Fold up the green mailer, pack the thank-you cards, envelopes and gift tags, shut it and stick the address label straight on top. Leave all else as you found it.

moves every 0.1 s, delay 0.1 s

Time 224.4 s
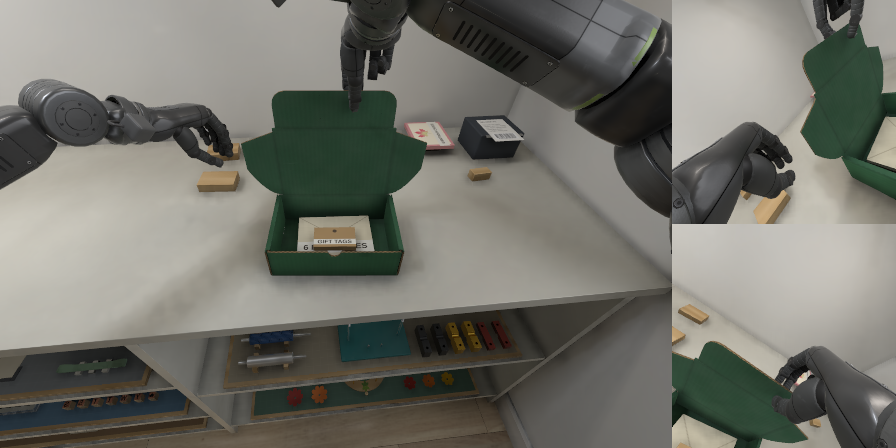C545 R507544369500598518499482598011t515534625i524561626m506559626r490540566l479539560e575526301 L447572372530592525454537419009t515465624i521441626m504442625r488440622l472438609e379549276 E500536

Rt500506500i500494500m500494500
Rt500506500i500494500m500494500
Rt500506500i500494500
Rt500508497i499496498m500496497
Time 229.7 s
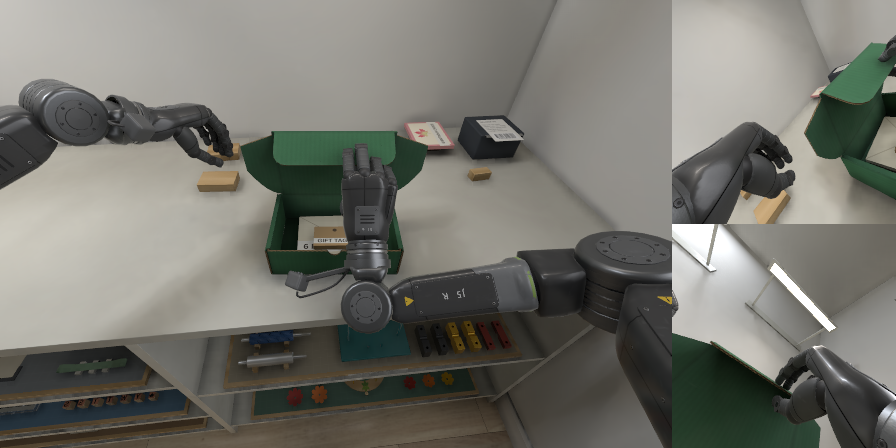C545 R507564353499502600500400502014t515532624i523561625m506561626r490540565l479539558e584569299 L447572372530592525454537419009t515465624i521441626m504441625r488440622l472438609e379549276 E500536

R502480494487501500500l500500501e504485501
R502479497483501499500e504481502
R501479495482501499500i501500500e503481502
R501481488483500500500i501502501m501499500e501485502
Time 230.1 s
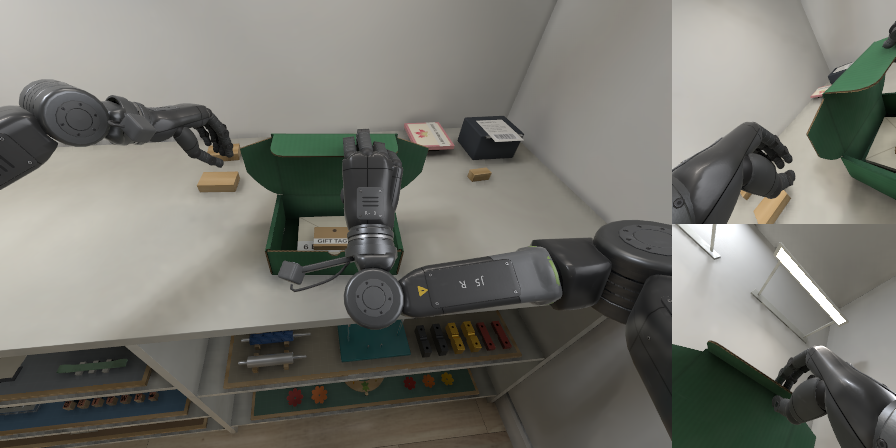C545 R507558351500518598500402518012t515532624i523559625m506559625r490540566l479539560e586564300 L447572372530592525454537419009t515465624i521441626m504441625r488440622l472438609e379549276 E500536

R501481479486500500500e498488502
R501482473489500500500m501500500e496489503
R509488477489498500500m500501500e508491498 L502499499
R523496487487493500500m500502500e534493485 L503499501
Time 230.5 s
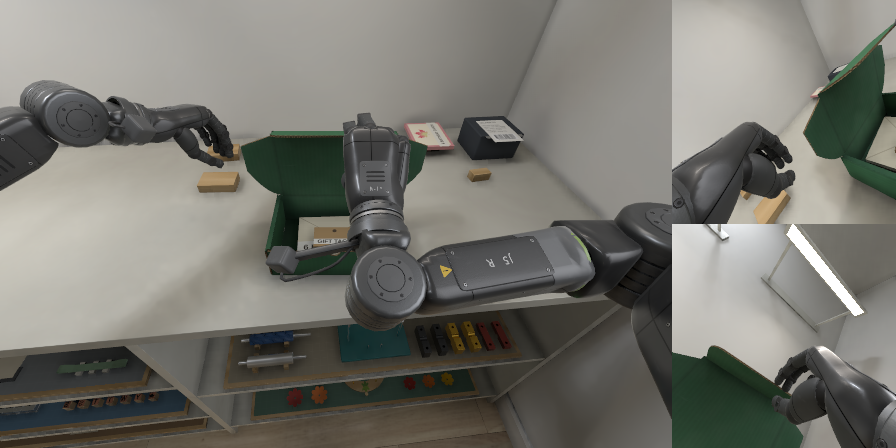C545 R507552345500537593500407537012t515532624i524561626m507558625r490540566l479539560e586559301 L447572372530592525454537419009t515465624i521441626m504441625r488440622l472438609e379549276 E500536

R537504496485490499500m499503501e557494471 L505499502
R543506500485488499500e565492460 L506498503501501500500
R542507500485488500500e562490454 L506498502
R541507500484487500500 L503499502
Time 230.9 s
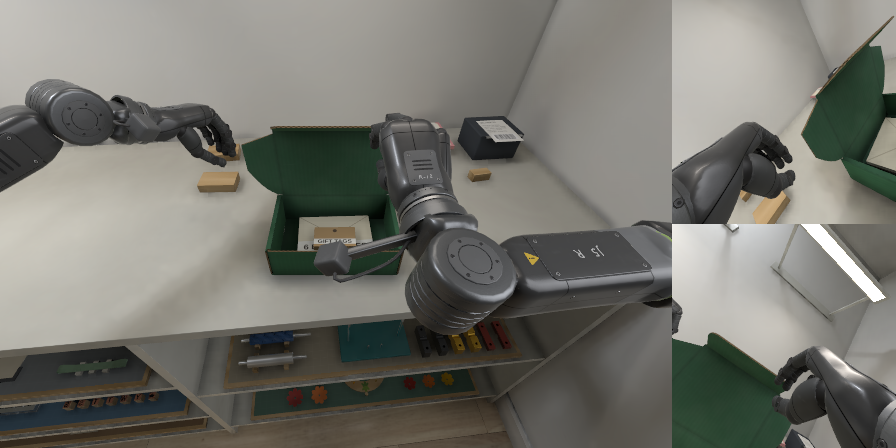C545 R520553341490556582493417555014t515532624i524561626m506561625r490540566l479539560e609555287 L448572373530592525453537420009t515465624i521441626m504441625r488440622l472438609e379549277 E500536

R540507500484487499500 L503498503
R540507500484487499500 L504498503
R537509508485488499500 L505499503501500500500
R532512523485488499500 L504499502
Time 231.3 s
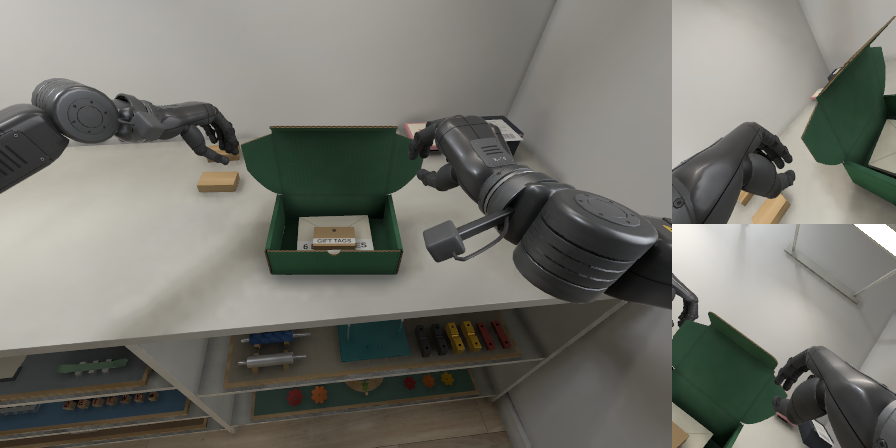C545 R533557341479570568483429568014t515532624i524561626m506561625r490540566l479539560e623552271 L449572374531592525454537420009t515465624i521441626m504441625r488440622l472438609e380549279 E500536

R527516536485487498500 L503500503
R524516543484487497500 L503499503500500499500
R524517544484487497500e494485510 L503499503
R523516543485487497500 L504498502501500499500
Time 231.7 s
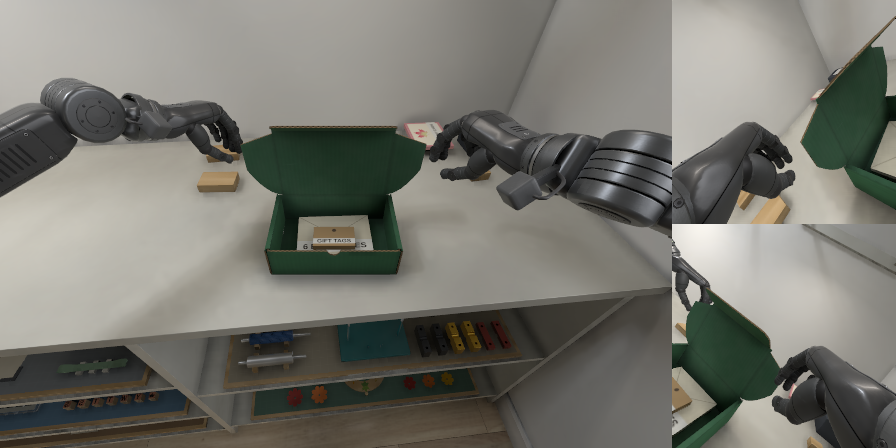C545 R545564354471584545468447578014t515532624i524561626m506561625r490540566l479539560e627547264 L451572376531592526454538420009t515465624i521441626m504441625r488440622l472438609e382549280 E500536

R518514541488489497500 L504498502
R507512538492491498500 L504499502
R494511534495495499500 L503499503
R486509531 L503499502
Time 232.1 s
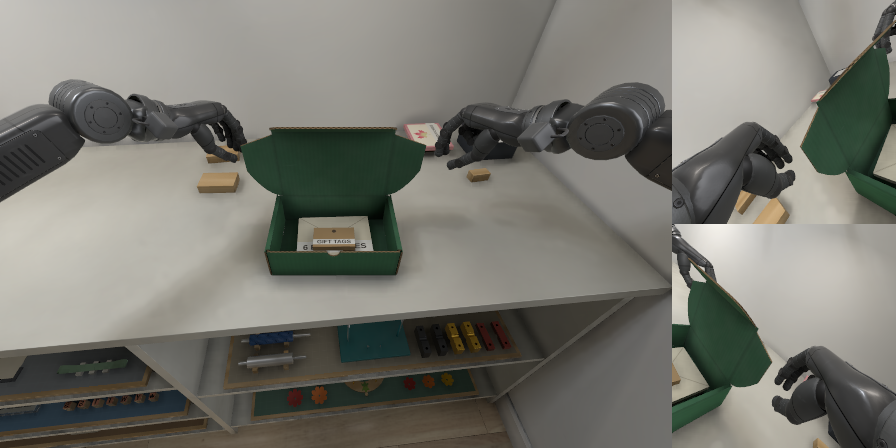C545 R551569368469590529456459580014t515532624i524561626m506561625r490540566l479539560e622546272 L452572377531591526454539420009t515465624i521441626m504441625r488440622l472438609e382550281 E500536

R485506523 L503498501501500500500
R491502512
R497499503501500500500
hold
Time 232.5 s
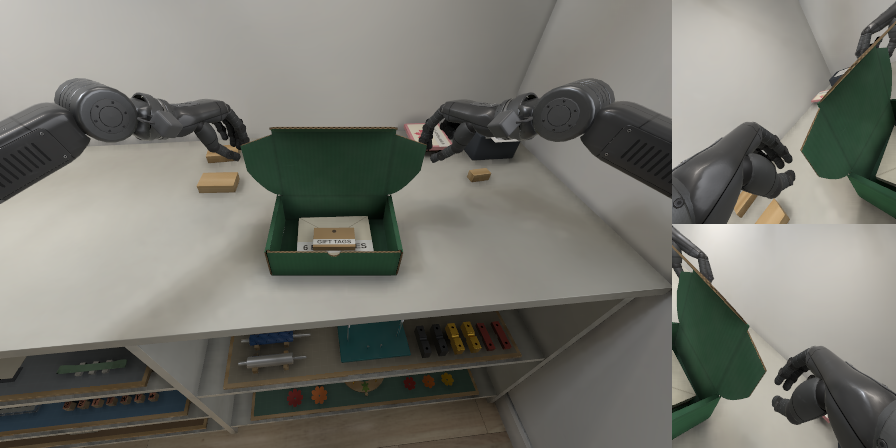C545 R546572377468591527455461580014t515532624i524561626m506561625r490540566l479539560e616547280 L453572378532591527454539420009t515465624i521441626m504441625r488440622l472438609e383549282 E500536

L500499499
hold
hold
L499499499
